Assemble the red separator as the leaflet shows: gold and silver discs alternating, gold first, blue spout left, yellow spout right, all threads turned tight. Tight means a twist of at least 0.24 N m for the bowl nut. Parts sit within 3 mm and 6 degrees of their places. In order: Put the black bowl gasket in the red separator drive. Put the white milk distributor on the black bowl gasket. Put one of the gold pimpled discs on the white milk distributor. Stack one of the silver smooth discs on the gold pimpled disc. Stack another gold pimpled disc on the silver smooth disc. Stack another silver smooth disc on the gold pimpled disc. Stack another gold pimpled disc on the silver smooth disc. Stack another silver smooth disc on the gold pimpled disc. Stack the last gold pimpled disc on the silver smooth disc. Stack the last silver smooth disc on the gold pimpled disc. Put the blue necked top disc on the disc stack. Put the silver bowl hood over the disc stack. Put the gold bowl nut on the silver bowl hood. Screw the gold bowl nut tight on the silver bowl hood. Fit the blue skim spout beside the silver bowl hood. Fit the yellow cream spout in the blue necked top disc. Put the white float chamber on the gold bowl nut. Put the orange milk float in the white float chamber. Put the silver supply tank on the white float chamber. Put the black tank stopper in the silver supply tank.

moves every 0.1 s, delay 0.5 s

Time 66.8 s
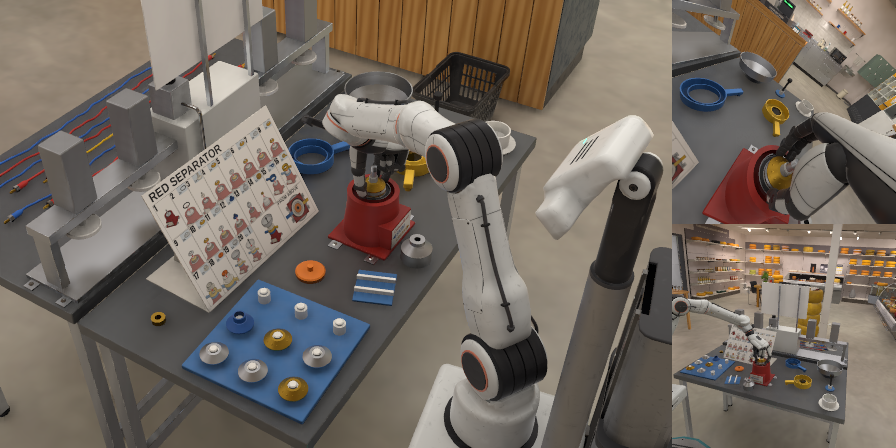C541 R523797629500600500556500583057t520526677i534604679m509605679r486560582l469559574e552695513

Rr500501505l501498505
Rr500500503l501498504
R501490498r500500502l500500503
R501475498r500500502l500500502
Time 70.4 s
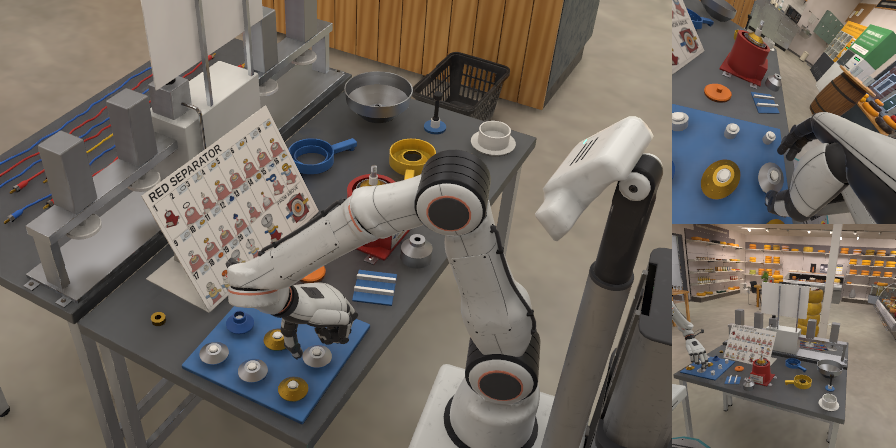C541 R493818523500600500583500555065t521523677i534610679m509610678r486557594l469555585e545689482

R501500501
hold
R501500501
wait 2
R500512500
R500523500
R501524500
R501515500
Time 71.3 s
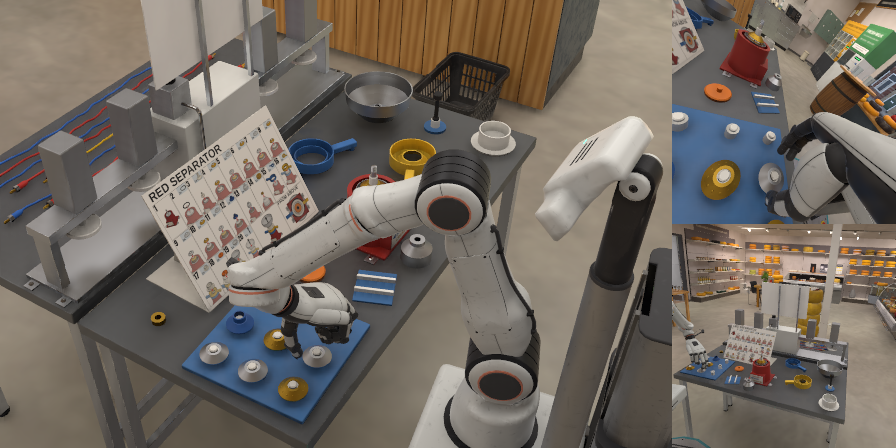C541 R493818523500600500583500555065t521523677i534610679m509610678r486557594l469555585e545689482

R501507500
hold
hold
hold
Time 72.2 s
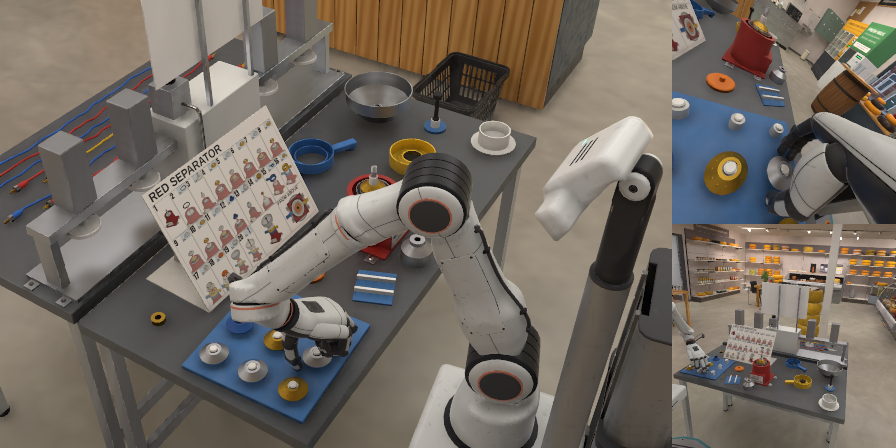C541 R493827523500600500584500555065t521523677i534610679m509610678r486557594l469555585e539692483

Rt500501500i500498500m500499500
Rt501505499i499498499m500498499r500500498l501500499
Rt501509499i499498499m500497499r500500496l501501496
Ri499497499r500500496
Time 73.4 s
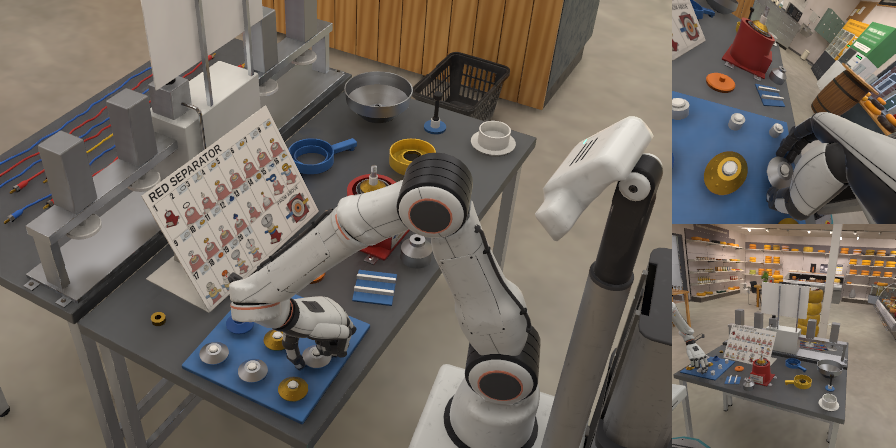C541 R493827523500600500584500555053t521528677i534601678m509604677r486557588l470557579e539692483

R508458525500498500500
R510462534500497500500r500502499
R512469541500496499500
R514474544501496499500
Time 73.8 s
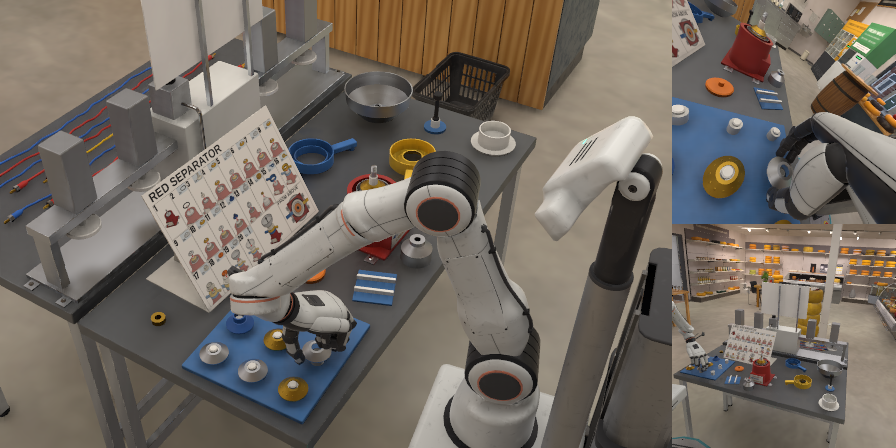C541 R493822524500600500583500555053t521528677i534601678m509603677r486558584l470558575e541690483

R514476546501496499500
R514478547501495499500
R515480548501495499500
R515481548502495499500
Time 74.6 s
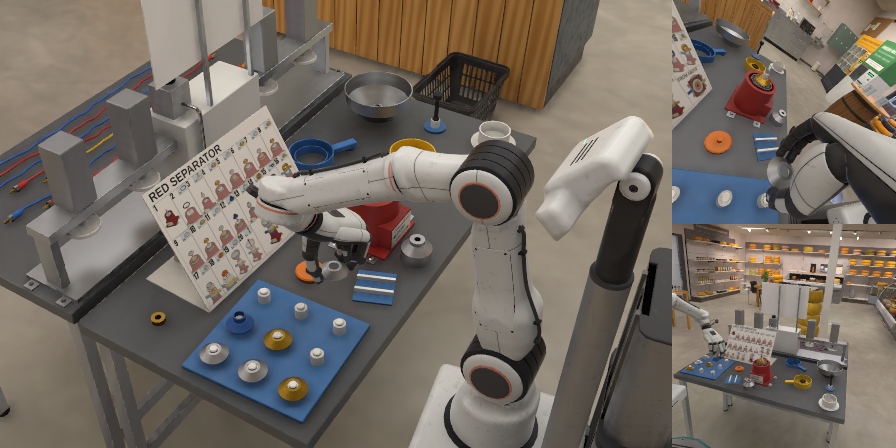C541 R502795556500600498576501565053t521528677i534601678m509603677r486560582l469559574e559686483

R515483549502495499500
R515484549502495500500
R516485549502495500500
R516487549502495500500
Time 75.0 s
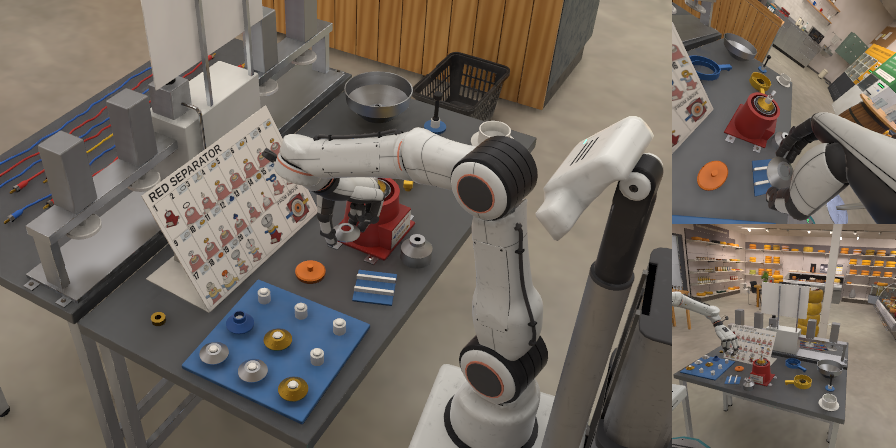C541 R508787577500600498571502571053t521528677i534601678m509603677r486560582l469559574e560686487

R515491551502495500500
R515497550501495500500
R514503545501495500500
R511508535502496500500
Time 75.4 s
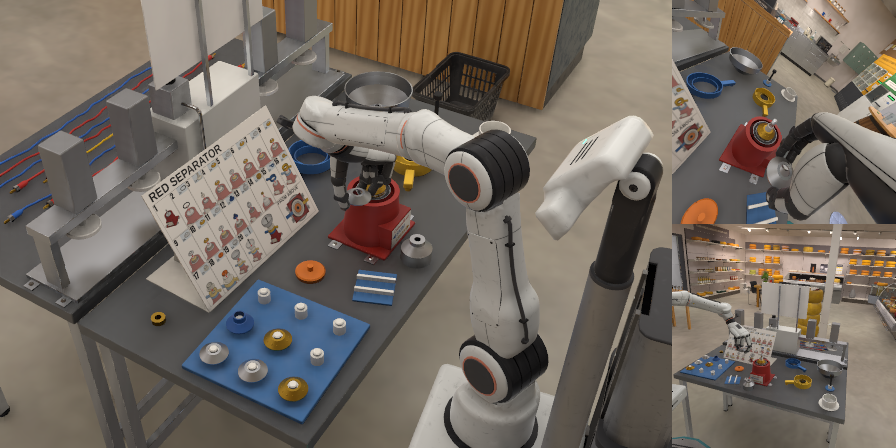C541 R514780599500600498565501576053t521528677i534601678m509603677r486560582l469559574e558687493

R507508522
R504504510502499500500
hold
hold
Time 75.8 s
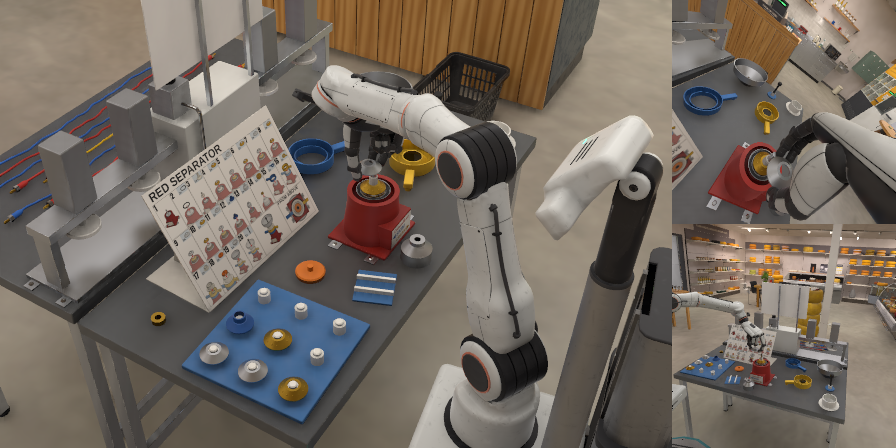C541 R520777620500600498559502581053t521528677i534601678m509603677r486560582l469559574e556691503

hold
R500500499501500500500
hold
hold
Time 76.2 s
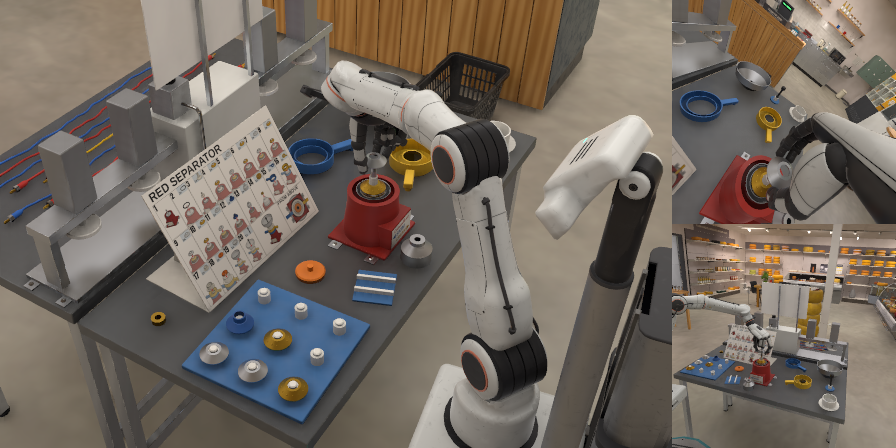C541 R523780629500600499556501583053t521528677i534601678m509603677r486560582l469559574e554693510

hold
hold
hold
R500498498
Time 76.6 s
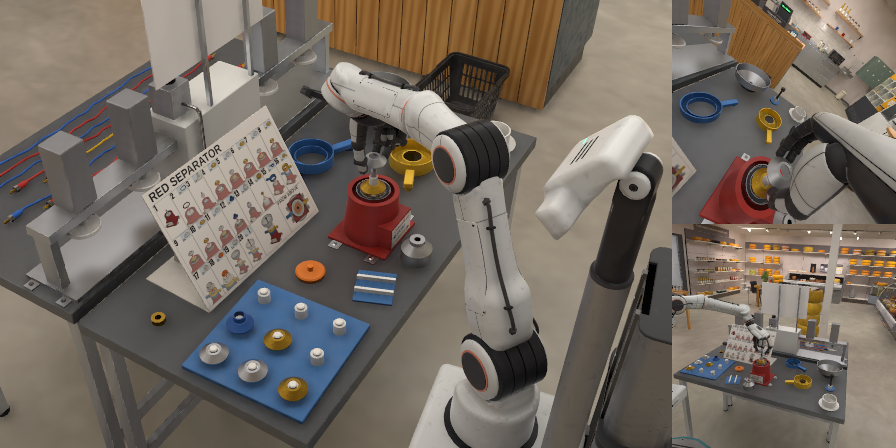C541 R523780629500600500556500583053t521528677i534601678m509603677r486560582l469559574e554693510

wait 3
R501510499
R502521500
R502527500
R501525499
R500522499
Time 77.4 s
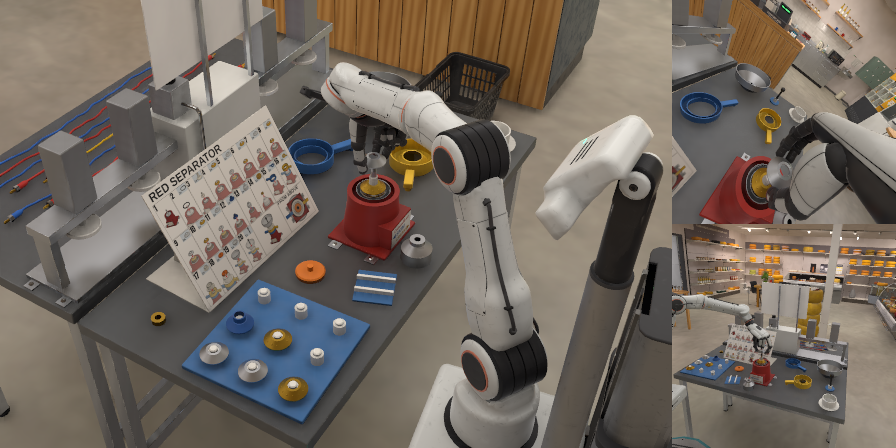C541 R523780628500600500556500583053t521528677i534601678m509603677r486560582l469559574e555693509

R500518499
R500513499
R500509499
hold
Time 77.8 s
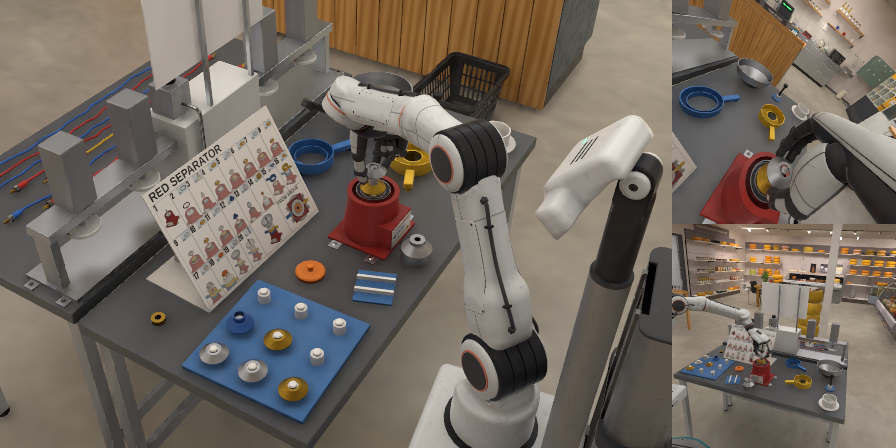C541 R523789629500600500556500583053t521528677i534601678m509603677r486560582l469559574e554694511

R501500499
hold
hold
Rt500505500i499497500m500498500
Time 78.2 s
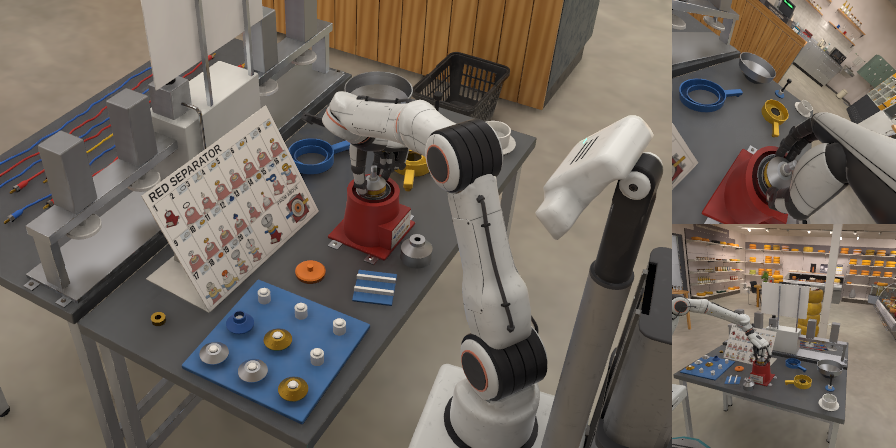C541 R523796629500600500556500583053t521528677i534601678m509603677r486560582l469559574e553695513

Rt500502500i500499500m500499500
Rt500499500i500501500m500501500
Rt500499500i500501500m500501500
Rt500498500i500502500m500502500
Rt500498500i500503500m500503500
Rt500496500i500506500m500505500r500499502l500499502
Rt500498500i500506500m500503500r500500504
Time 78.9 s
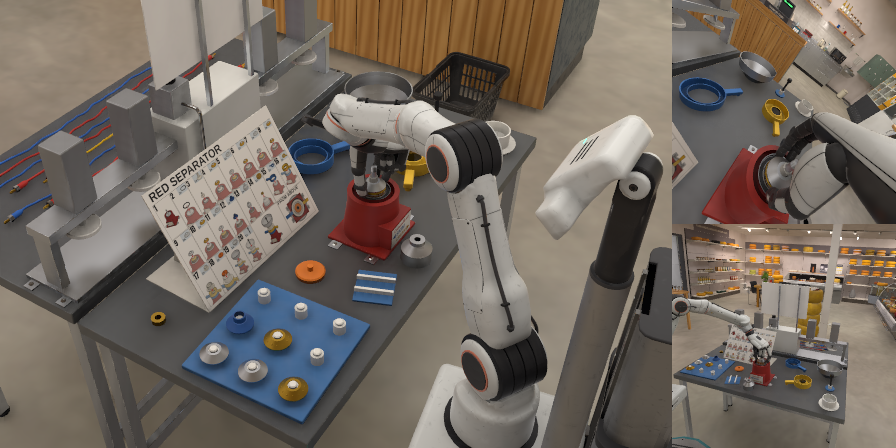C541 R523797629500600500556500583055t521527677i534602678m509604678r486560582l469559574e552695513

Rm500502500r500500505l501496505
Rr500500505l501498505
Rr500500505l500499503
Rl500500502
R500497499i499500500r500500503l501500502
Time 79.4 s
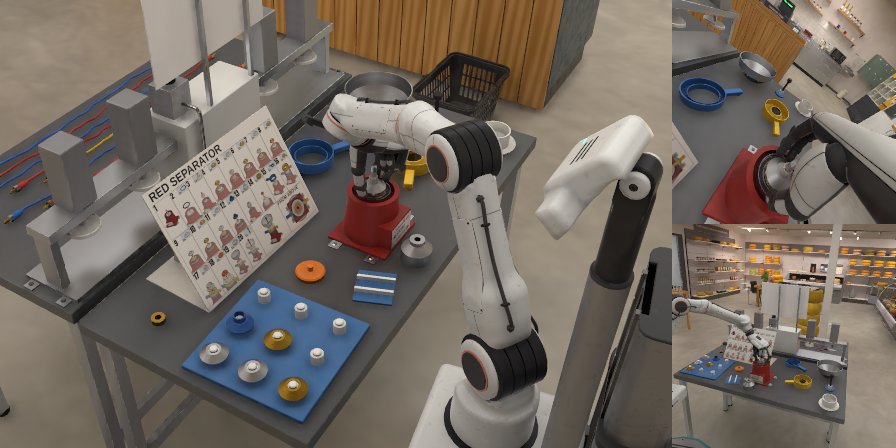C541 R523797629500600500556500583061t521524677i534606678m509608678r486560582l469559575e552695513

R500484498r500499502l501500502
R499468497l501500503
R495458489500498500500r500499502
R490457480500495500500
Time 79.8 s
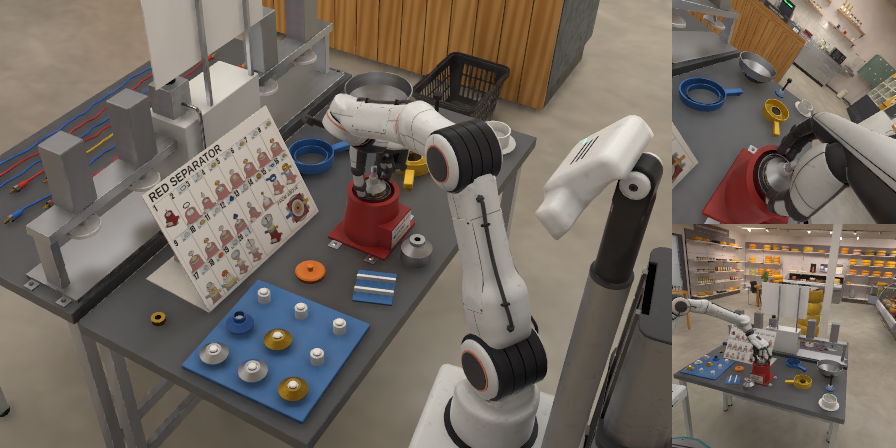C541 R523797629500600500556500583065t521523677i534610678m509609678r486559589l469556580e552695513

R484467468500492500500r500499501
R479482460499491500500r500499501
R476497455499490500500
R474507454499489500500
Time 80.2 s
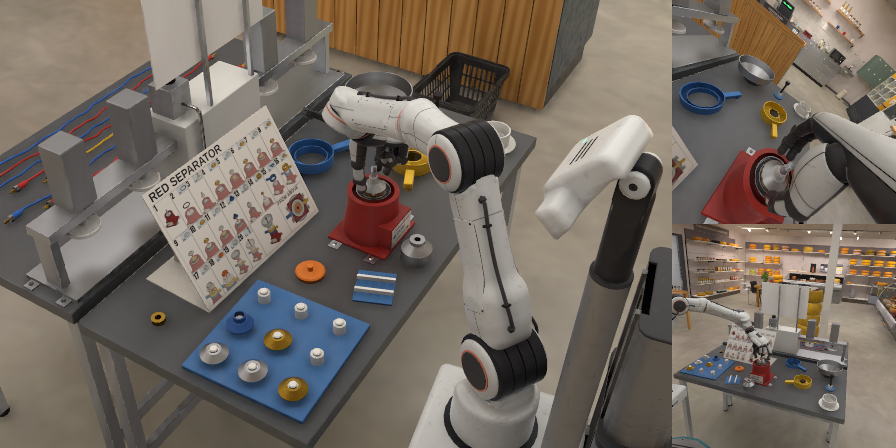C541 R523790628500600500556500583065t521523677i533610678m509610678r486559592l470556583e553694511

R475514454499489500500
R476517455499489500500
R476519456499489500500
R476520456499489501500
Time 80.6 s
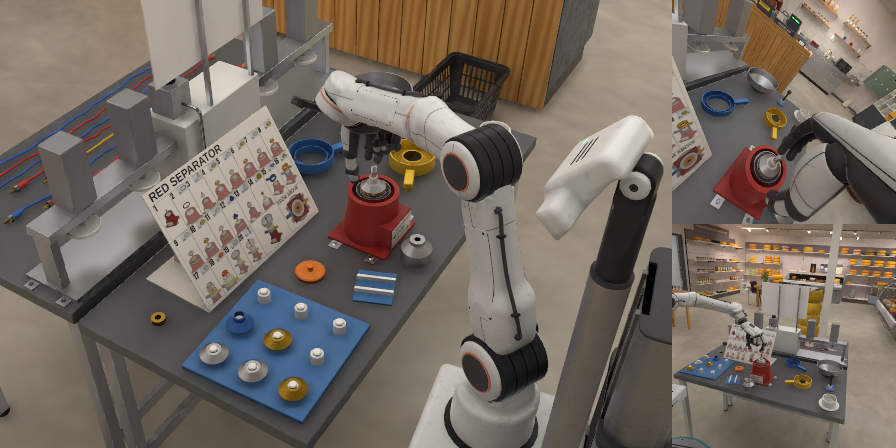C541 R516777616500600501547499588065t521523677i533610678m509610678r486558593l470555584e558689499

R476520456498489501500
R476520456498489501500
R476521456499490501500
R477522456499490500500
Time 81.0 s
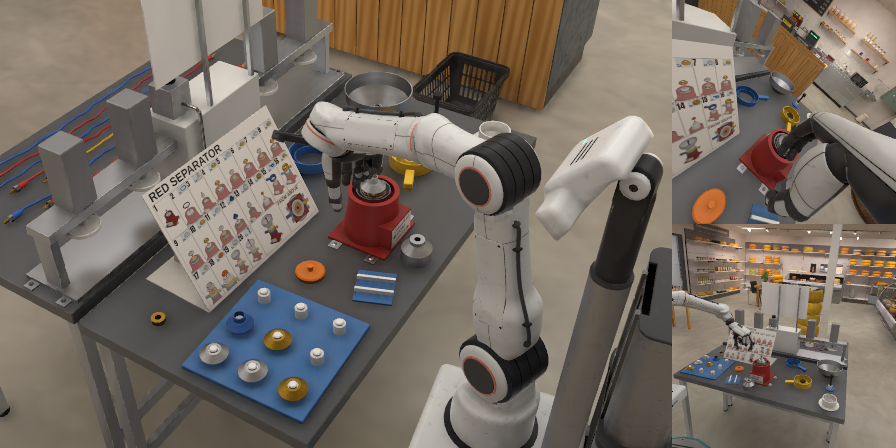C541 R505782596501600501532499595065t521523677i533610678m509610678r486557594l470555584e562686488

R476523456499489500500
R476524457498489501500
R477525458498490501500
R478525458499490501500
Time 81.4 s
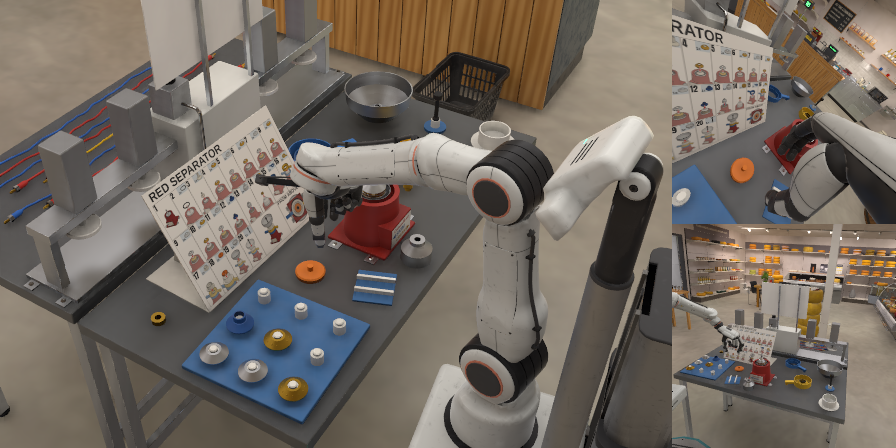C541 R495790577501600501516499599065t521523677i533610678m509610678r486557594l470555584e565685482

R478527459499490501500
R479528461498490501500
R483527469498492501500
R488522478499495501500
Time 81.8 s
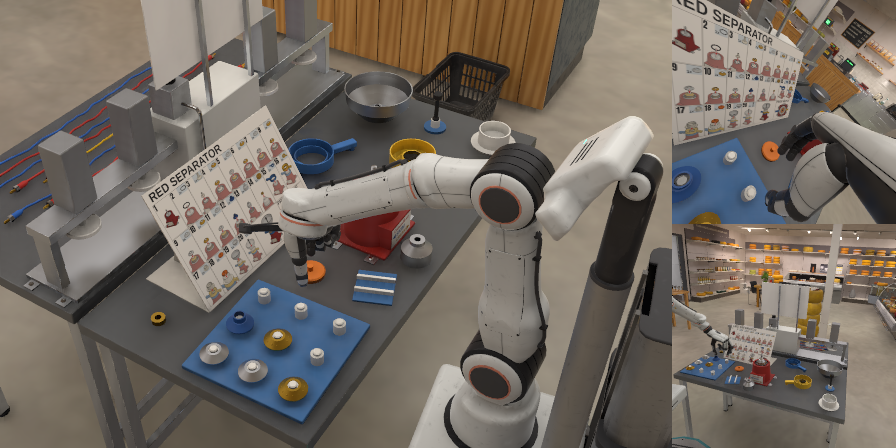C541 R484800558501600501501499600065t521523677i533610678m509610678r486557594l470555584e565685480

R494513488499497501500
hold
hold
R501499501499500500500
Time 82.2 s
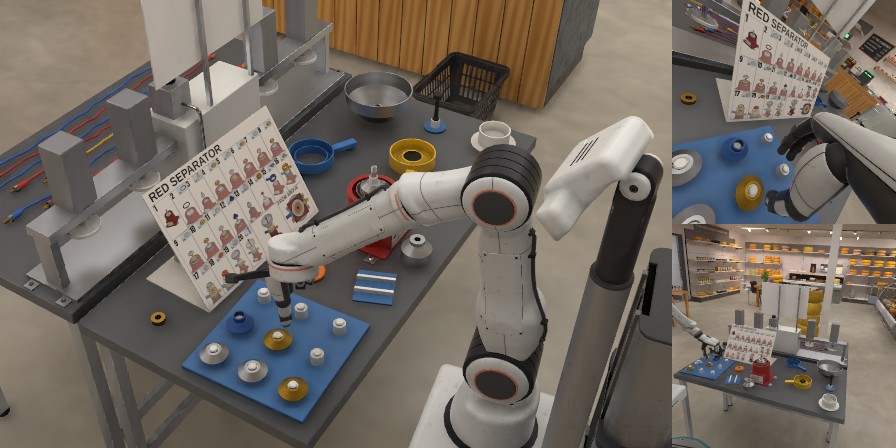C541 R475812540501600501486499599065t521523677i533610678m509610678r486557594l470555584e560685480

R501500500
hold
hold
hold
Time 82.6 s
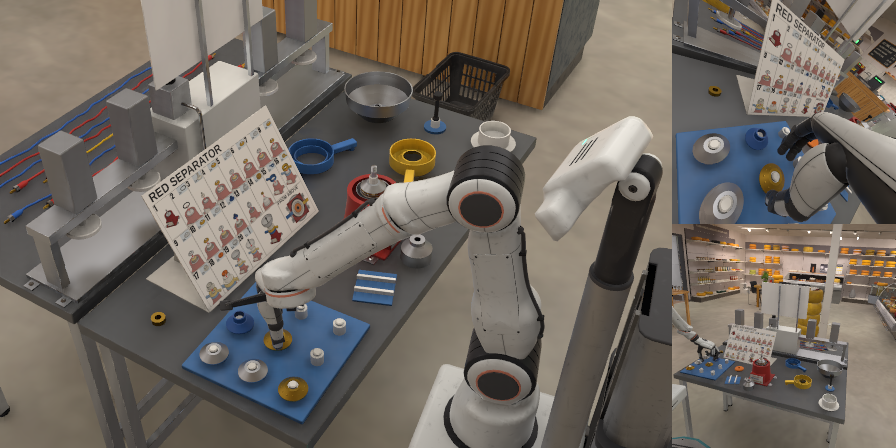C541 R471818534500600501481499598065t521523677i533610678m509610678r486557594l470555584e556686480

hold
hold
R501500501
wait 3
R501511500
R502522500
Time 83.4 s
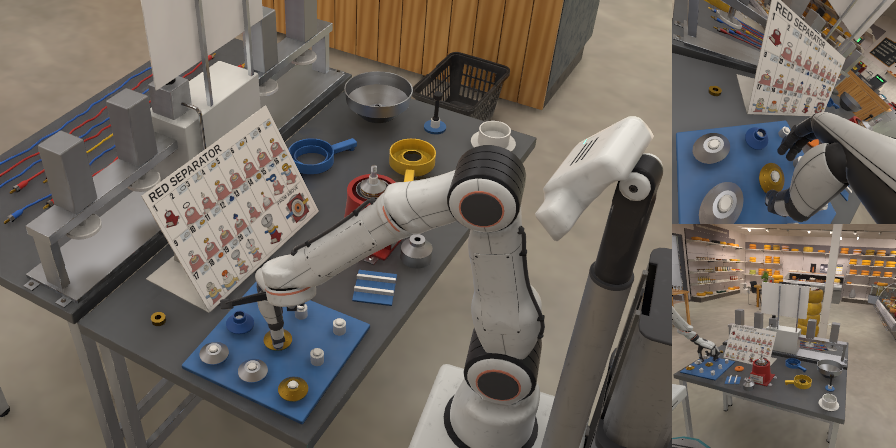C541 R472818534500600500481500598065t521523677i533610678m509610678r486557594l470555584e556686480

R501523500
R501515500
R501507500
hold
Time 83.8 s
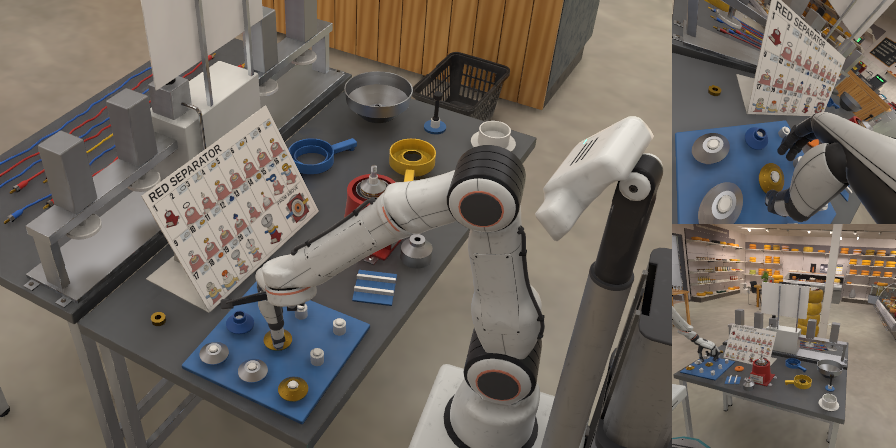C541 R472818535500600500481500598065t521523677i533610678m509610678r486557594l470555584e556686480

hold
Rt500503500i500497500m500497500
Rt500506500i500495500m500495500
Ri500494500
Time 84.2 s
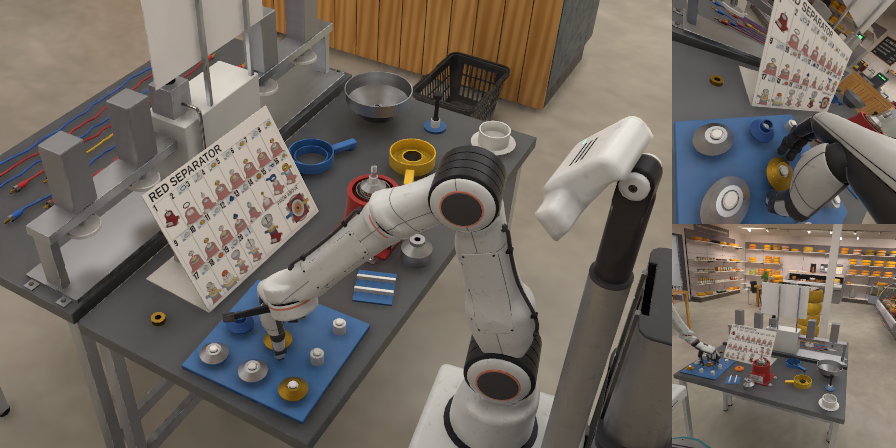C541 R472827534501600500481500598065t521523677i533610678m509610678r486557594l470555584e550688482

Rt500505500i500494500m500495500
Rt500499500i500494500m500499500
Rt500501500i500499500
Rt501506499i500499499m500499499r500500498l500500499
Rt501509498i500499499m500497499r500500496l501500496
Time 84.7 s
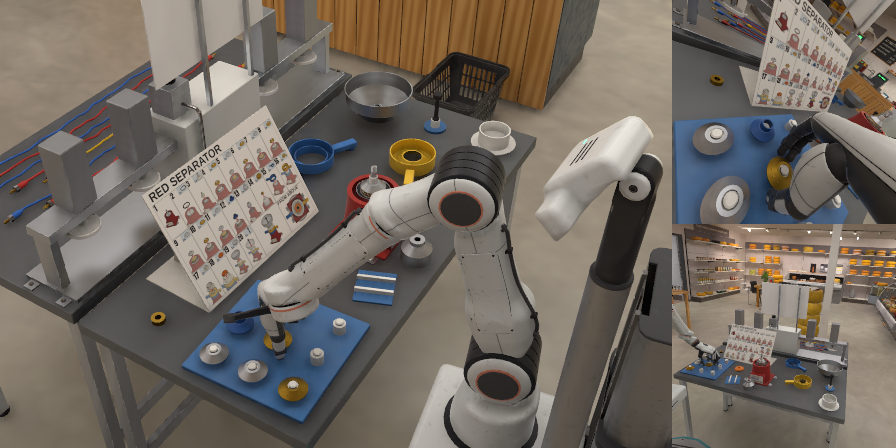C541 R472827535500600500481500598058t521527677i533606678m509606678r486557594l470555584e550688482

Ri500497499r500500496
Rt500506499r500500496l501501496
Ri500496500r500500496l501501496
Rr500500496
